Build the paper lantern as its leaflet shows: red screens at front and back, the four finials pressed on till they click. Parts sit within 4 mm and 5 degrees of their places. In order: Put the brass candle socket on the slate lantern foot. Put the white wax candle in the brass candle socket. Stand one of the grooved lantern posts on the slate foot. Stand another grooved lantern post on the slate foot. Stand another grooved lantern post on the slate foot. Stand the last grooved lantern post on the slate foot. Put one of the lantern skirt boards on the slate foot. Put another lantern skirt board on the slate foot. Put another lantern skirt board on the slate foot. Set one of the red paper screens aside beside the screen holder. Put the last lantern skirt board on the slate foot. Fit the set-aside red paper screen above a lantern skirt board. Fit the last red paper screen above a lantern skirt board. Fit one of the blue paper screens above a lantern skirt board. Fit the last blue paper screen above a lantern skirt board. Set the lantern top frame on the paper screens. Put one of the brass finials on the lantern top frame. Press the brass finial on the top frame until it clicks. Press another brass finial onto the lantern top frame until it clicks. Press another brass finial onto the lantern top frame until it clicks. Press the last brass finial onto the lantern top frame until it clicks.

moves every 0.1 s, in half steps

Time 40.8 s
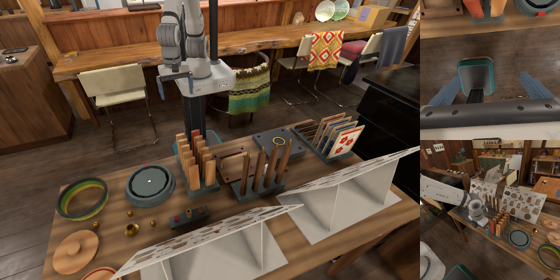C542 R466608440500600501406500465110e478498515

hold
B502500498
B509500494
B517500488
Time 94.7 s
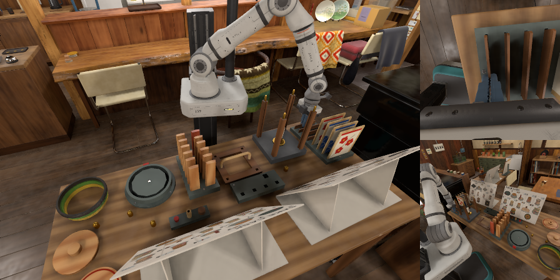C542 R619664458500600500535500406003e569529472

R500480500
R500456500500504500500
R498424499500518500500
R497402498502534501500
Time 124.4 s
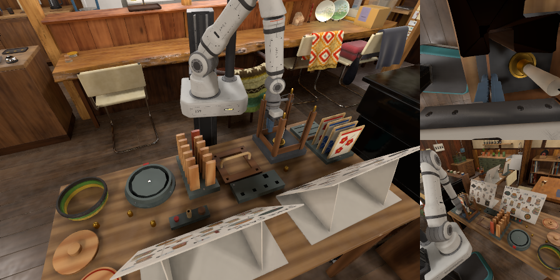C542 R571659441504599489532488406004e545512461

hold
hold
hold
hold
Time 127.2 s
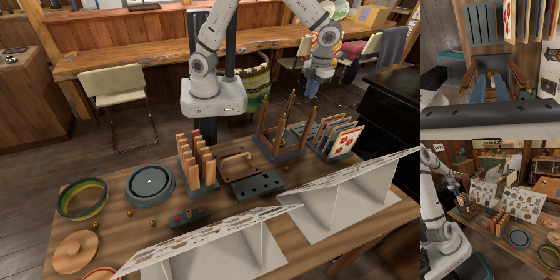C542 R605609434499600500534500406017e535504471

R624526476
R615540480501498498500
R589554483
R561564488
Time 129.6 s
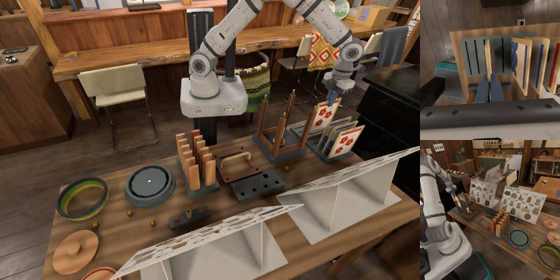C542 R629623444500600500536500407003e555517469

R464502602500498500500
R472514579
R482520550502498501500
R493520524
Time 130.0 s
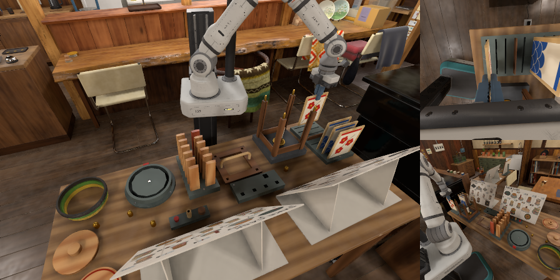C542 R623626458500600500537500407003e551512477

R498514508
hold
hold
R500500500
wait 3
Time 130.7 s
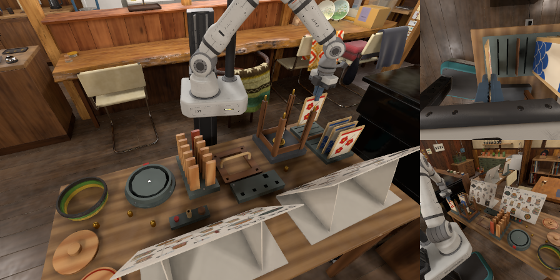C542 R623628459500600500537500407003e552513477

R496502500500502500500
R492506502500506500500
R493512503
R497518501
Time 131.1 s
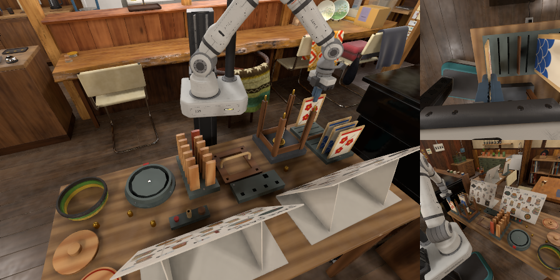C542 R622629459500600500535500406003e552512477

R500520500
R500518500
hold
hold
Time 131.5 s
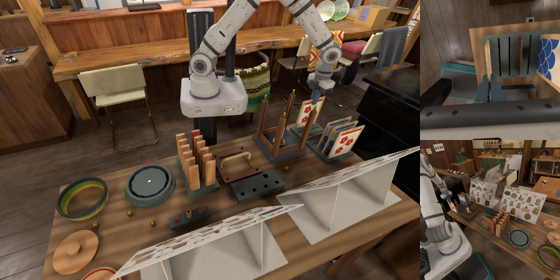C542 R622632459500600500535500406003e554514477

hold
R500506500
R500514500
R500514500
R500510500
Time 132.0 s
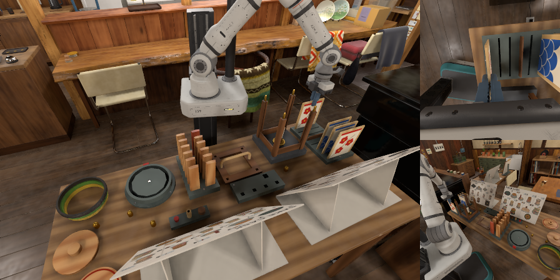C542 R622635459500600500535500406003e555515476

hold
hold
hold
R500500500500500500513
hold
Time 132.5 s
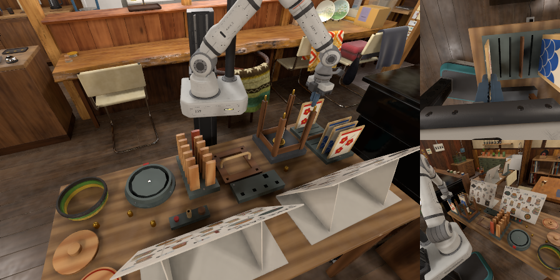C542 R622635459500600500535500406003e555515476

R500498500
hold
hold
hold
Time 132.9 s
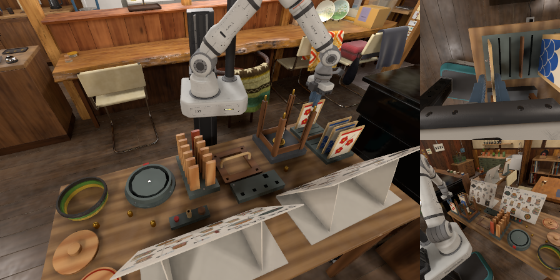C542 R622635459500600500535500406016e555515476

hold
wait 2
R498476499
R499454497
R502448489
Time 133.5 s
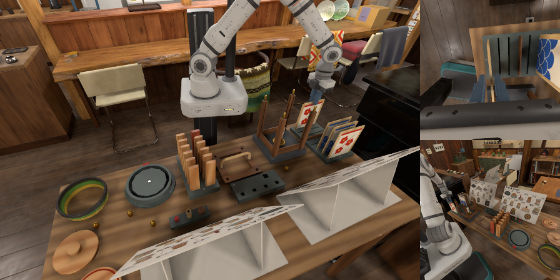C542 R622630459500600500535500406016e553513477

R505458475
R513474452498500499500
R515490432
R516510430497500501500
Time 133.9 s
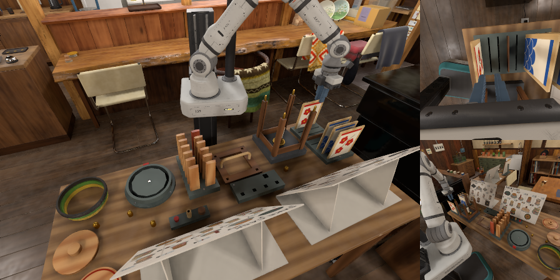C542 R624624450501600500535499406016e552513473

R515532439
R513560452498500499500
R509586458
R507606469497500498500
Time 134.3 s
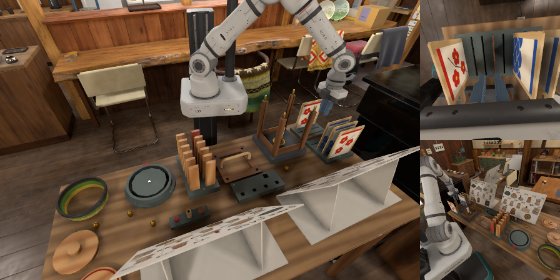C542 R627633439500600499535499406016e559521466

R505614480
R501604491
R499588497498500499500
R500568500
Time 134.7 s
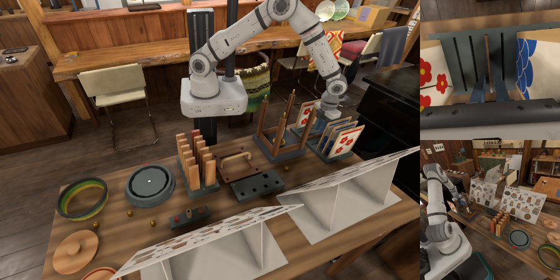C542 R627658436501600497535497406016e568532462

R499550502
R500526500
hold
hold
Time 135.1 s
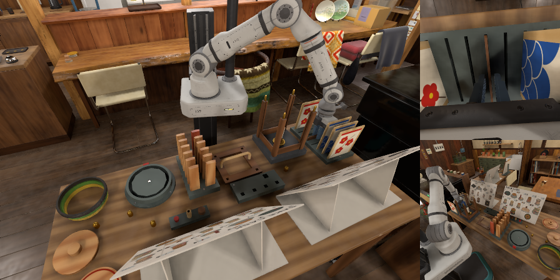C542 R628665436501600497535497406016e571536461

hold
R499500502500500500484
hold
hold
hold
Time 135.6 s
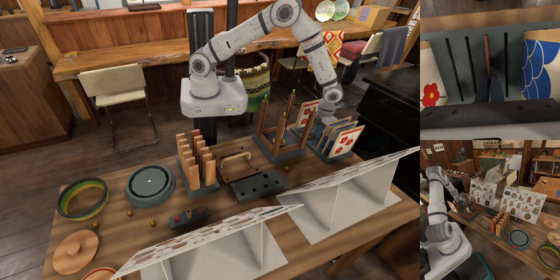C542 R627665436501600497535497406004e571536461

R500496500
R500478500
R500454500500504500500
R498426499500524500500
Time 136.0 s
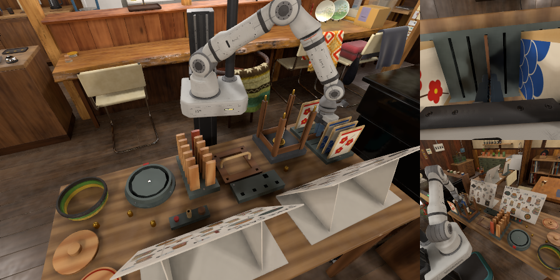C542 R627660436501600497534497406003e569533461

R498406499500544500500
R497392501502556501500
R495386501502562501500
R491386499502564501500
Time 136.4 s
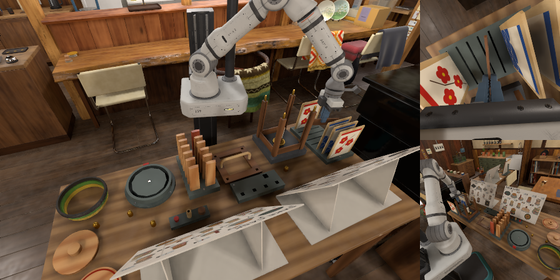C542 R627638436500600497496497400003e560522465

R488386500503562499500
R484388500503562499500
R478390498503562499500
R467396497502560501500
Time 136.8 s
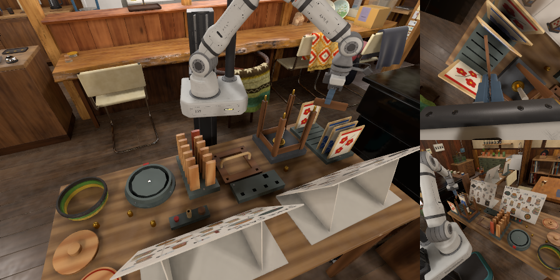C542 R623615436500600498452498412003e549512469

R457404498502558501500
R448432497502550501500
R439460496503542499500
R427484494503544499500
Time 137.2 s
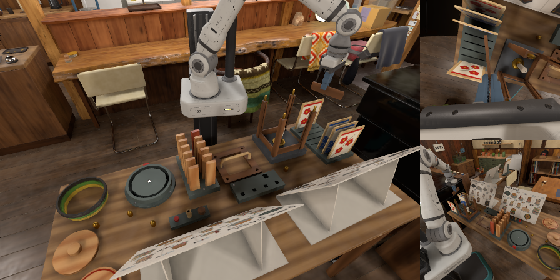C542 R613600435500600500423499436003e536504472

R418494493500546500500
R428500496500540500500
R445504498500530500500
R469508498502518501500
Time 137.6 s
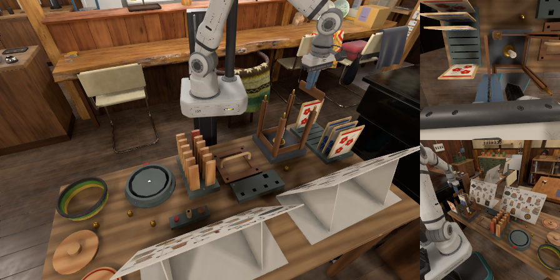C542 R598599434500600500408500461003e525499474

R485508498502510501500
hold
hold
hold
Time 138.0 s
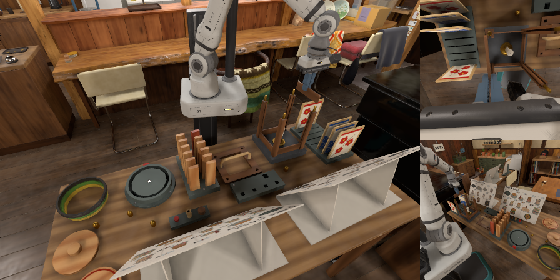C542 R596600434500600501406500465003e525499474

R497504501499502502500
R493510503499506502500
R493522503
R497530501
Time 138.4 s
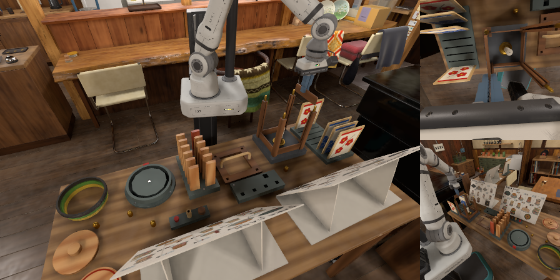C542 R595604434499600500405499468003e525499474

R500530500
R500522500
R499518502
R500518500
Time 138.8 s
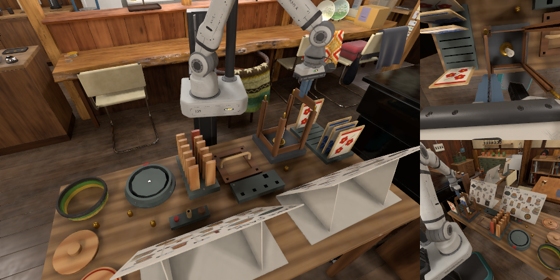C542 R595609434499600500405499468003e527500473

R500512500
hold
hold
hold
R500488500
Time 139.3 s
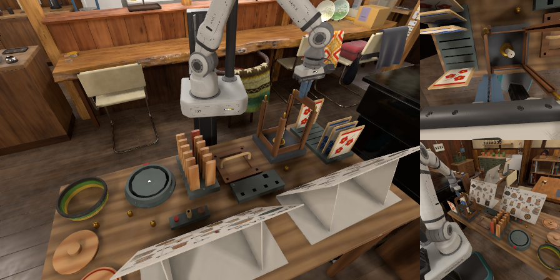C542 R595609434499600499405499468003e528500473

R500478500
R506482501
R510496503
R508508502
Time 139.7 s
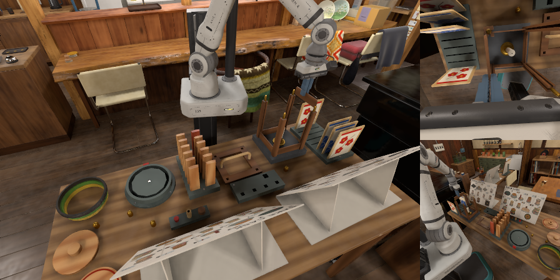C542 R596607435499600500405499468003e527500473

R503512499
R500510500
R500506500
R500492500
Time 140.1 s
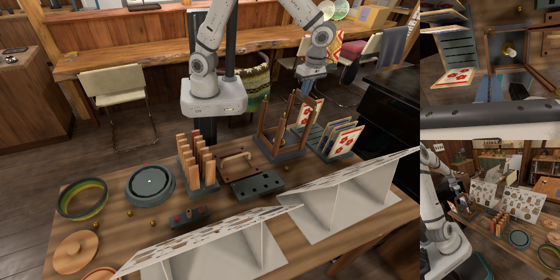C542 R596609435499600500405499468003e528500473

R499478502
R497466501
R497462501499498502500
R496470500501496503500
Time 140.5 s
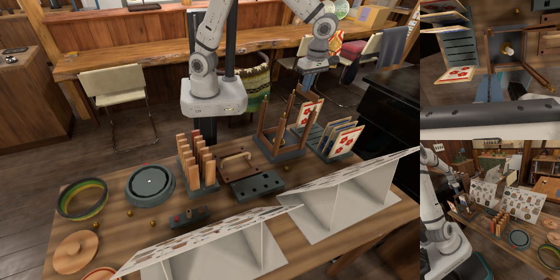C542 R596603435499600500406499467003e526499474

R495484501502496501500
R497494501
hold
hold
hold
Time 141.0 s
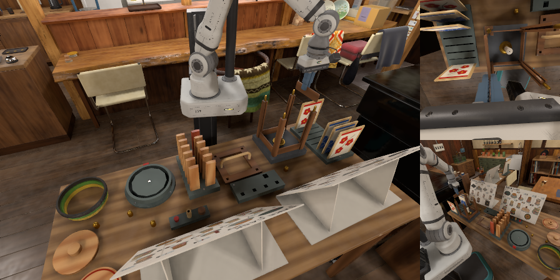C542 R595600435498600501406499466003e525499475

R497504498500502500500
R496510495500504500500
R498522496500504500500
R498532499
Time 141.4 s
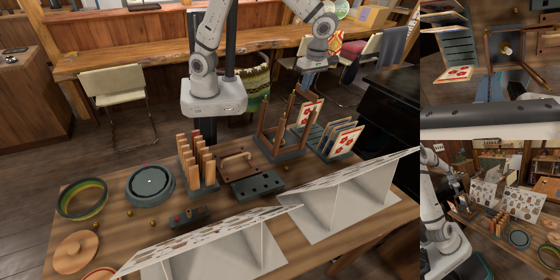C542 R595603434498600501405499468003e525499474

R500530500
R500522500
R500518500
R500518500
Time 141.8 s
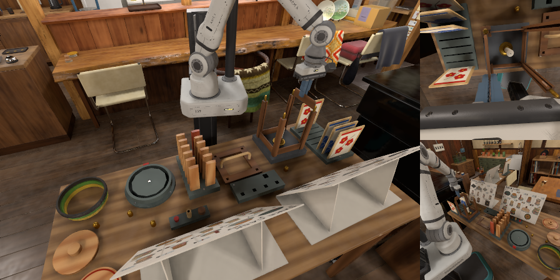C542 R595608434498600501405499468003e528500473

hold
hold
R499500502
hold
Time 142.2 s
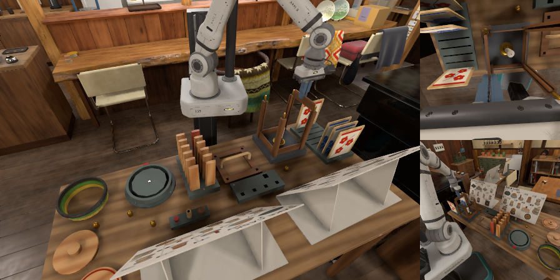C542 R595610434499600501405499468003e528500472

R500504500500500500509
R500522500
R500546500
R501566498
